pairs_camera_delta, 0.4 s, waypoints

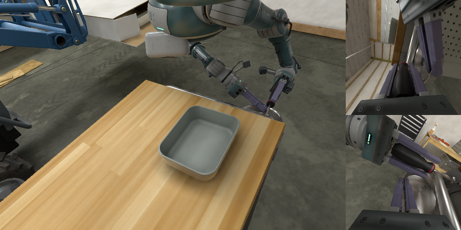R 333 -28 761, 74 67 -11, -46 38 -80, 5. L 329 -42 690, -56 63 -54, -12 58 80, 32. Camera 1395, -14 -71 -69

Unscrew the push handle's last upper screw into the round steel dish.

R: position x=-1 y=+1 z=-1 rotation rx=-0.3 ry=-0.1 rz=+0.1 grip=-4 | L: position x=-1 y=+2 z=-3 rotation rx=+18.8 ry=-21.7 rz=+18.5 grip=-32
